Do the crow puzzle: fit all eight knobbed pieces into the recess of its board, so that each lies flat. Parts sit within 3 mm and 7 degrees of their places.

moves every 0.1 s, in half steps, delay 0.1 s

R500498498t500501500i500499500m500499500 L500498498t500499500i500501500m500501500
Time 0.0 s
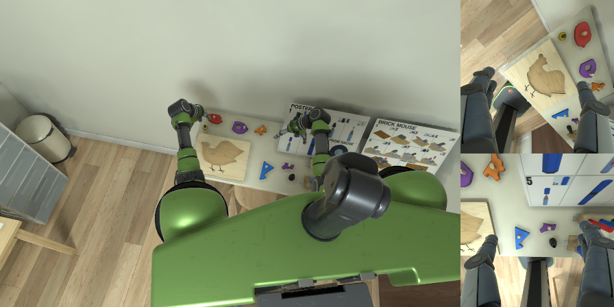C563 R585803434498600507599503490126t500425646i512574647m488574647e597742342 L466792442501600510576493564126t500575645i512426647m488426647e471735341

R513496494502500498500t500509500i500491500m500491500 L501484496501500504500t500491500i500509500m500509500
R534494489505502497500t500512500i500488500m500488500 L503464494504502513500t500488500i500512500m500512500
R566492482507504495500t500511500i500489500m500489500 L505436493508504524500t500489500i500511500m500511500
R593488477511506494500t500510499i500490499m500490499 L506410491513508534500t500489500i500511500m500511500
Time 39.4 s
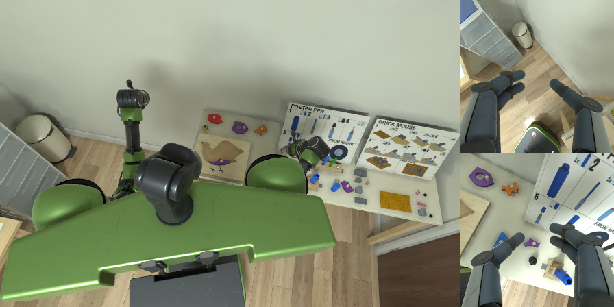C563 R586796420510579561594473519040t500471645i512528647m488528647e541762324 L394754442444577532574527562039t500529645i512473646m488473646e416751339

R535514496506528499500
R519508497504518499500
hold
R502500498
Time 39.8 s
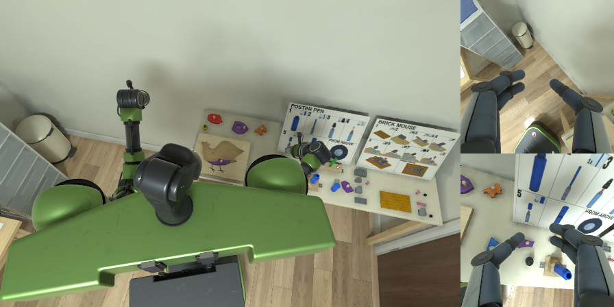C563 R592798419519577561596473504040t500471645i512528647m488528647e541762323 L394754442444577532574527562039t500529645i512473646m488473646e416751339

hold
hold
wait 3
R496496497
hold
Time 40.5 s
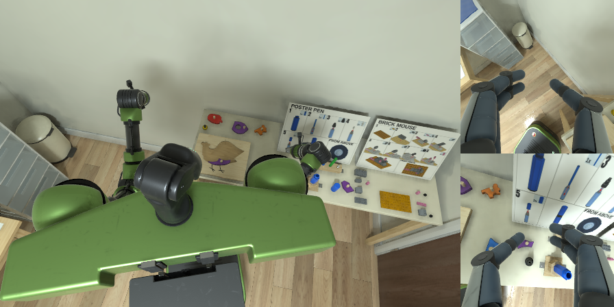C563 R592798419520577561596473503040t500471645i512528647m488528647e541762322 L394754442444577532574527562039t500529645i512473646m488473646e416751339

R496498497
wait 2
R498500498 L498502498
R498510498e500512500 L498510498e500510502
R498522498e500526500 L498524498e500524502
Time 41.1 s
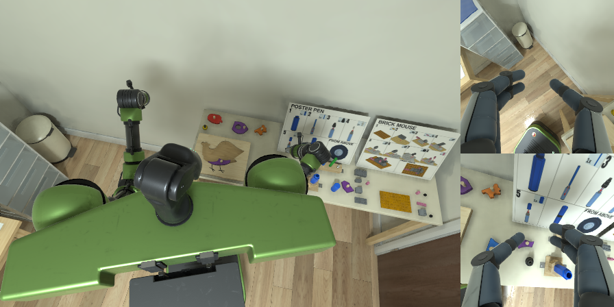C563 R592798419520577561596473503040t500471645i512528647m488528647e541762322 L394754442444577532574527562039t500529645i512473646m488473646e416751339

R498538498e500542500 L498538498e500540502
R500550498e500550500 L498552498e500550500
R500562498e498554500 L498564498e501556496
R500564498e498554500 L498564498e501556496
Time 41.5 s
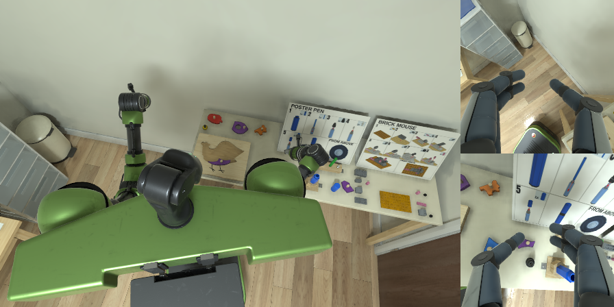C563 R592804419520577561596473503040t500471645i512528647m488528647e541768322 L394760442444577532574527562039t500529645i512473646m488473646e416756339

R498558498e498554500 L500558498e500554498
R498552498e500552500 L500552498e500552500
R498548498e500552500 L499548496e500550502
R498548498e500552500 L499548496e500550502
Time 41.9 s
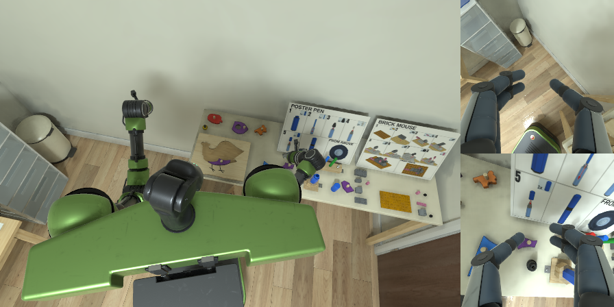C563 R592815419520577561596473503040t500471645i512528647m488528647e540777322 L394771443444577532574527562039t500529645i512473646m488473646e417766338

R498548498e500552500 L498550498e500550502
R498550498e500552500 L498550498e500550502
R500548498e500552500 L498550498e500550502
R500550498e500552500 L498550498e500550502
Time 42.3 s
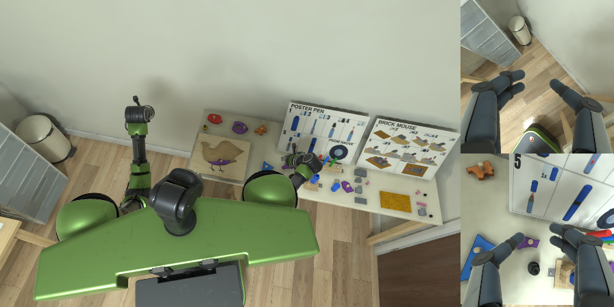C563 R592824419520577561596473503040t500471645i512528647m488528647e540786322 L394780442444577532574527562039t500529645i512473646m488473646e416775338

R500548498e500552500 L498550498e500550502
R498548498e500552500 L498548498e500550502
R498548500e500552500 L498548498e500550502
R498544500e500552500 L498544498e499550504
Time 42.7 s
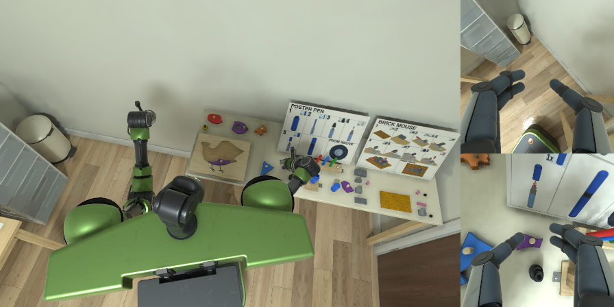C563 R592832419520577561596473503040t500471645i512528647m488528647e541795322 L394789442444577532574527562039t500529645i512473646m488473646e416784338

R498534498e502548502 L498534498e499544508
R500518498
L500506498
hold
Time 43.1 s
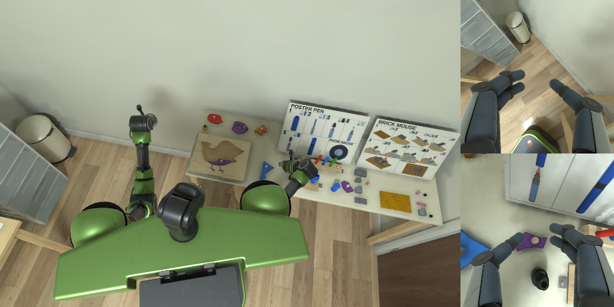C563 R592839419520577561596473503040t500471645i512528647m488528647e541803322 L394795442444577532574527562039t500529645i512473646m488473646e416791339

hold
hold
hold
R498512498502500498500t500504501i500495500m500495500
R498524498
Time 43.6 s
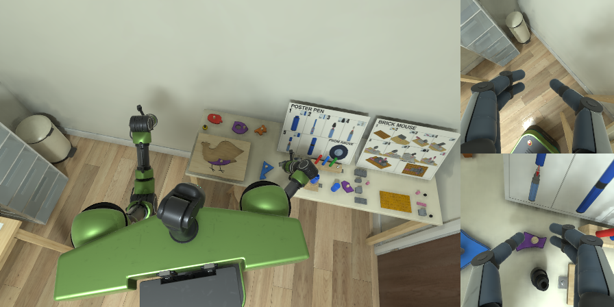C563 R592839419520577561596473503040t500471645i512528647m488528647e541803322 L394795442444577532574527562039t500529645i512473646m488473646e416791339

R498532498t500504500i500495500m500495500
R498532498t500505500i500495500m500495500
R498526498t500506500i500495500m500495500
R498518498i500495500m500495500
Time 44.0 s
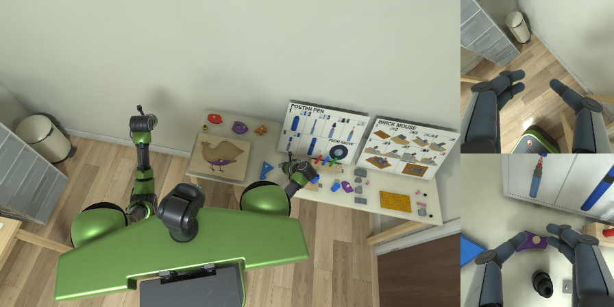C563 R592844419520576561596472503030t500476646i512522647m488522647e540803321 L394795442444577532574527562039t500529645i512473646m488473646e416791339

R500508498t500505500i500495500m500495500
R500502498t500506500i500495500m500495500
Rt500505500i500495500m500495500
Rt500505500i500495500m500495500
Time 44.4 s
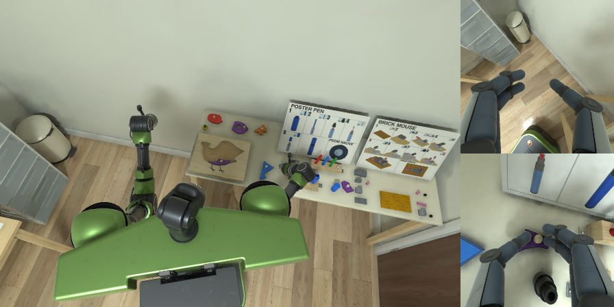C563 R592846419520576561596472503017t500482646i512516647m488516647e540804321 L394795442444577532574527562039t500529645i512473646m488473646e416791339

Rt500501500i500499500m500499500
Rt500505499i500497499m500497499
Rt500508497i500495498m500494498
Rt500509496i500493497m500493497
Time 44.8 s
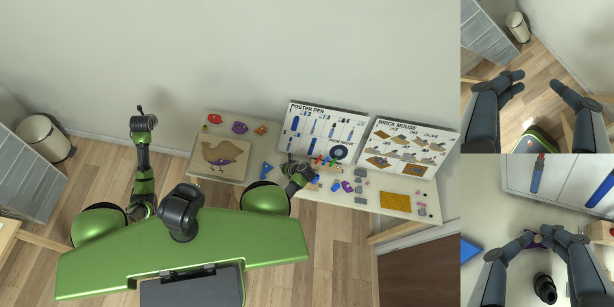C563 R592846419520576561596472503010t500486646i512512647m488513647e540804321 L394795442444577532574527562039t500529645i512473646m488473646e416791339

R498494498t500507497i500495498m500492497
R498486498i500497499
R498476498m500491497
R498468498
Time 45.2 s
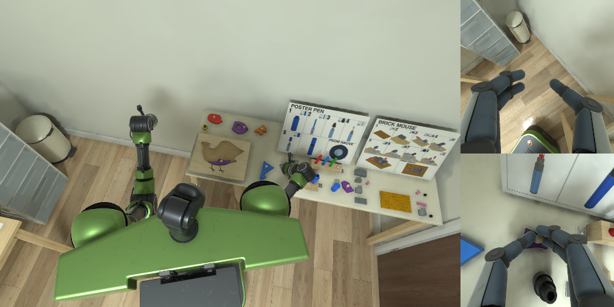C563 R592846419520576561596472503003t500490644i512506644m488513647e540804321 L394795442444577532574527562039t500529645i512473646m488473646e416791339

R498466498
R498470498
R498478498
hold
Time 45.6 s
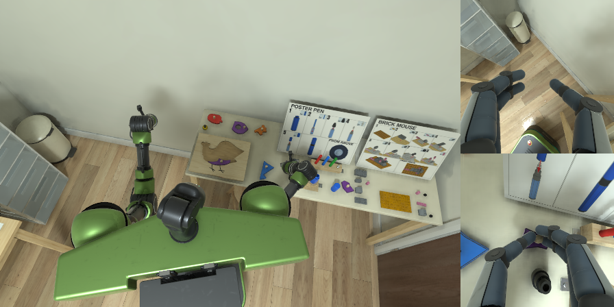C563 R592841419520576561596472503003t500490644i512506644m488513647e540803322 L394795442444577532574527562039t500529645i512473646m488473646e416791339

hold
hold
hold
R479492503500504500500
R456484507500506498500
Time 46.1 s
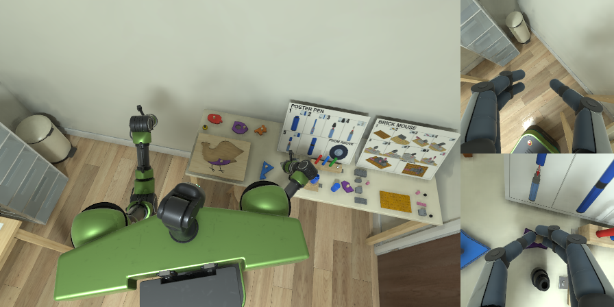C563 R592839419520576561596472503003t500490644i512506644m488513647e540803322 L394795442444577532574527562039t500529645i512473646m488473646e416791339

R425478512498510498500
R400474516498514498500
R381476519498518498500
R371480522498518498500
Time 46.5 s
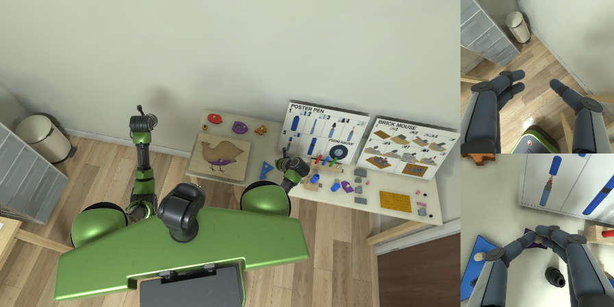C563 R582837421524577559596471498003t500490644i512506644m488513647e536804319 L394795442444576532574527562039t500529645i512473646m488473646e416791339

R367484523498518498500
R367488523498518498500
R367490523498518498500
R364492525500518500500
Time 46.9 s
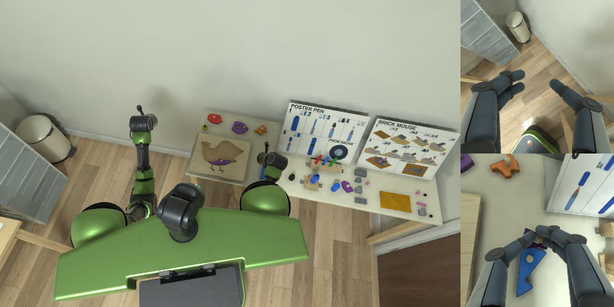C563 R560834426532577554594469488003t500490644i512506644m488513647e530805313 L394795442444577532574527562039t500529645i512473646m488473646e416791339

R364494525500518500500t500504499m500490496
R364496525498518500500
R364498525498518500500
R364500525498518500500
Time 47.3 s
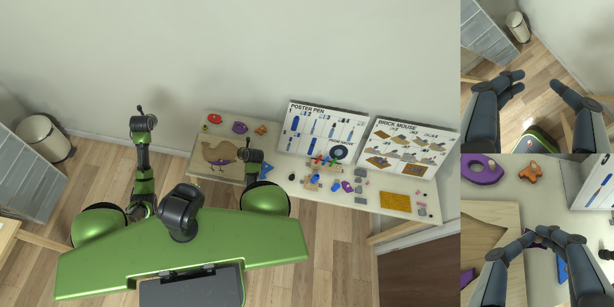C563 R537833430539578550592468477003t500489645i512506644m488512646e528805314 L394795442444577532574527562039t500529645i512473646m488473646e417791339

R366502525498518500500
R367504523498518500500
R371510522498518500500
R377514521498518500500
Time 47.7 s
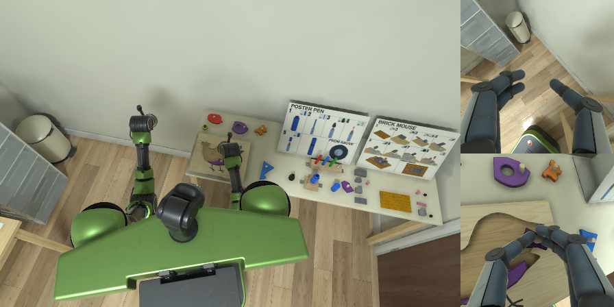C563 R514834435545578543588466468003t500489645i512506644m488512646e525804323 L394795442444577532574527562039t500529645i512473646m488473646e417791339

R396520520498514500500
R417524515498510500500
R446528509
R469526503
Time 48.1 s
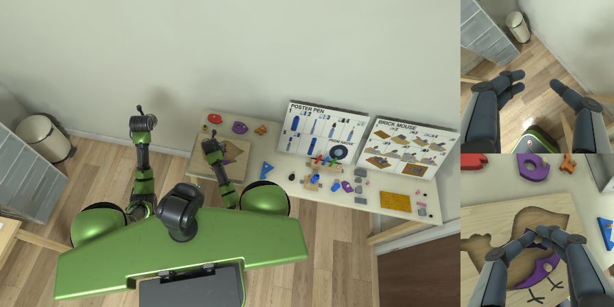C563 R495837438550578538585465460003t500489645i512506644m488512646e518801332 L394796442444577532574527562039t500529645i512473646m488473646e417792339

R486518500
R496508499
hold
hold
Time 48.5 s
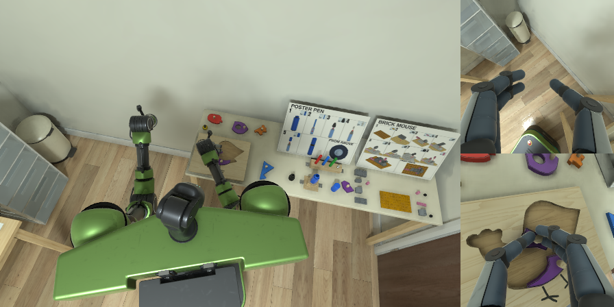C563 R491841439550578537584465459003t500489645i512506644m488512646e516801334 L394795442444577532574527562039t500529645i512473646m488473646e416792339

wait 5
R502500498
hold
hold
hold
R500498498502498502500
R501500496504494503500
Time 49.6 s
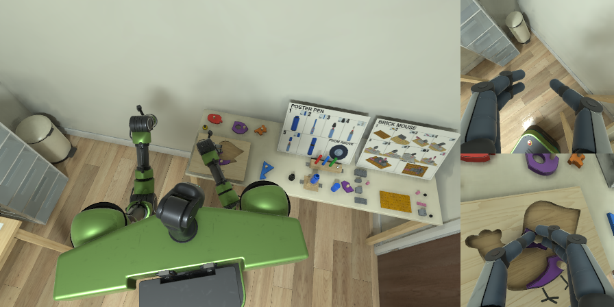C563 R491841439550578537585465460003t500489645i512506644m488512646e516801334 L394795442444577532574527562039t500529645i512473646m488473646e417792339

R501500494504490503500
R501502494504490503500
R501504496
R500506498
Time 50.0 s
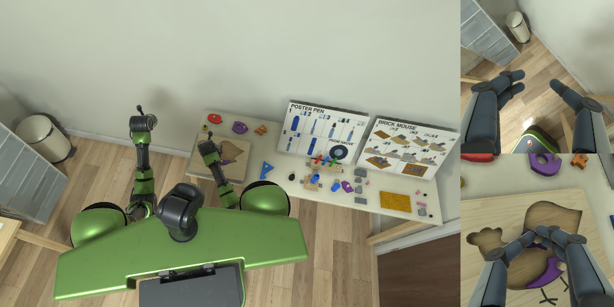C563 R491841439547578541587467463003t500489645i512506644m488512646e517802332 L394795442444577532574527562039t500529645i512473646m488473646e417792339

R500510498
R500512498
R500510498
R500508498
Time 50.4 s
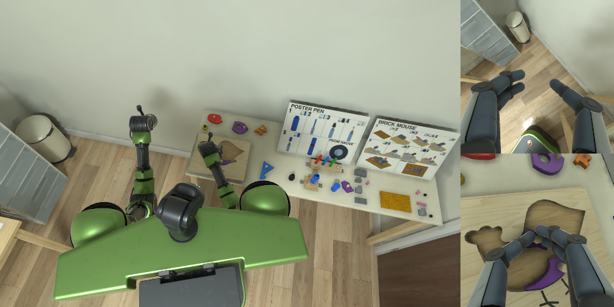C563 R491843439546578542587468464003t500489645i512506644m488512646e518802331 L394796442444577532574527562039t500529645i512473646m488473646e417792339

R500504500
R500504500
R500502500
R500502500
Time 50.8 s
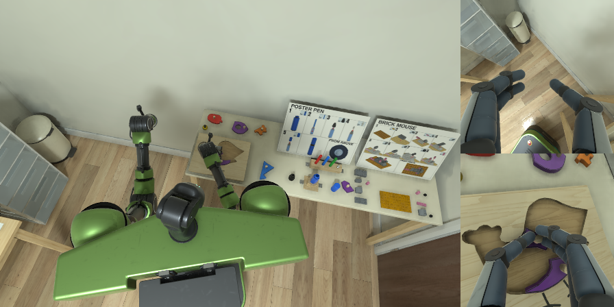C563 R491844439546578542587468464003t500489645i512506644m488512646e518802331 L394795442444577532574527562039t500529645i512473646m488473646e417792339

R500502498
hold
hold
R500500498500502500500t500503499m500495498
R500502498500504500500t500499500m500499500
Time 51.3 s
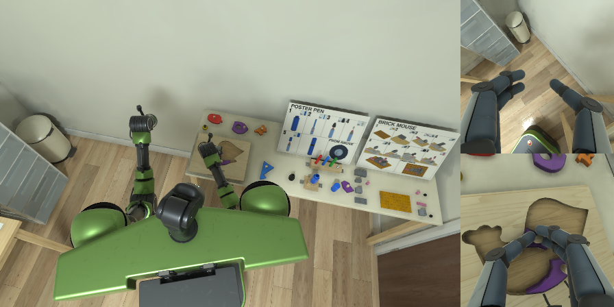C563 R491845439546578542587468464003t500489645i512506644m488512646e518802331 L394795442444577532574527562039t500529645i512473646m488473646e417792339

R500500498t500498500i500502500m500502500
R500498498t500497500i500503500m500503500
R502482498t500496500i500505500m500504499
R507460497500498502500t500490500i500510501m500508500
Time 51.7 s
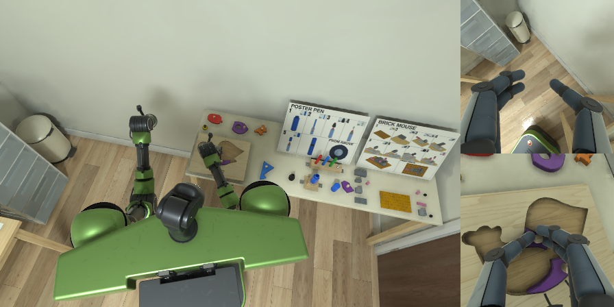C563 R491845439547578541587468462006t500488645i512507644m488514646e517802331 L394795442444577532574527562039t500529645i512473646m488473646e416792339

R517434495500502502500t500484500i500517502m500513500
R530416491500508502500t500487500i500516502
R555408485500514500500
R578410478500518502500t500498501i500506501
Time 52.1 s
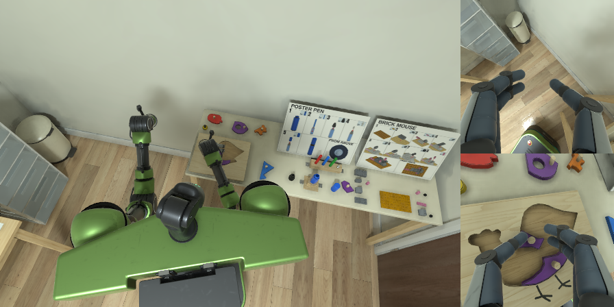C563 R493836438547579540587469461033t500474645i512522646m488525646e518802331 L394795442444577532574527562039t500529645i512473646m488473646e416792339

R600424474500520502500
R612438470500520502500
R621452467500520500500
R623460465500520500500
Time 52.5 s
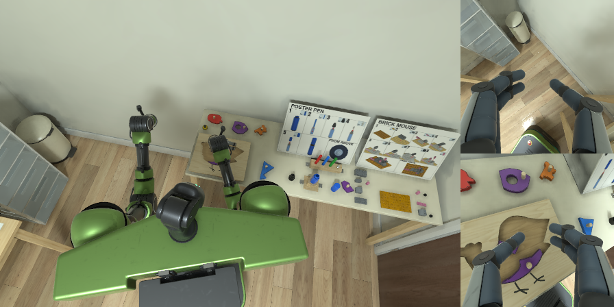C563 R509822434549580535583470452039t500471646i512527647m488528646e521803329 L394795442444577532574527562039t500529645i512473646m488473646e416792339

R625468464498522500500
R625474464500522502500
R627480464500522502500
R627484464500520500500
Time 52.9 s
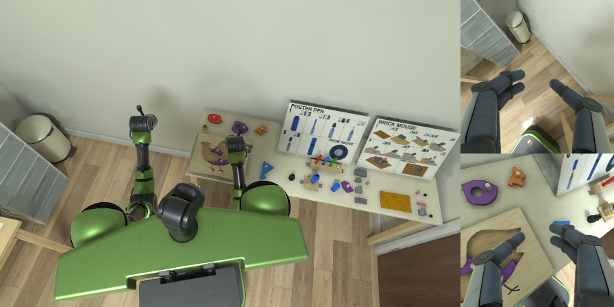C563 R530816428552580529577471443039t500471646i512527647m488528646e526804325 L394795442444577532574527562039t500529645i512473646m488473646e416792339

R629488464500520500500
R629490464500520500500
R629492464500520500500
R627494464500520502500
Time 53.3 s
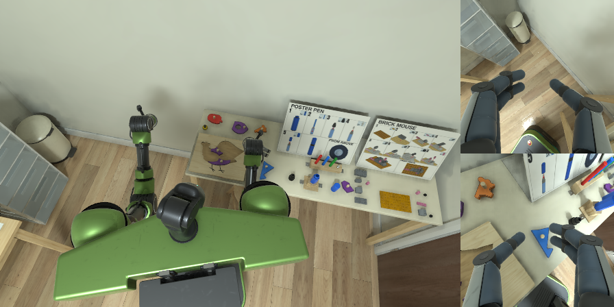C563 R552814422554581523570472434039t500471646i512527647m488528646e529804321 L394795442444577532574527562039t500529645i512473646m488473646e416792339

R627496464500520502500
R627498464500520500500
R628502462500520500500
R628502462500520500500
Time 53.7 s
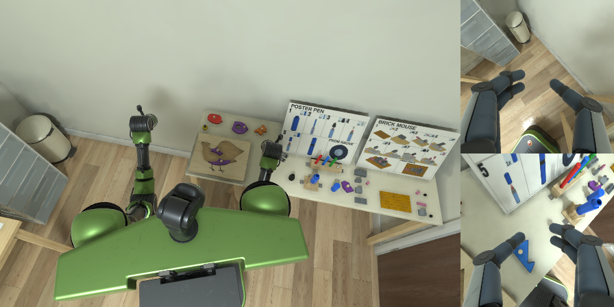C563 R574814416555582516562473426039t500471646i512527647m488528646e532804321 L394795442444577532574527562039t500529645i512473646m488473646e416792339

R629504464502522500500
R629504464502522500500
R627508464502520500500
R627508464500520502500
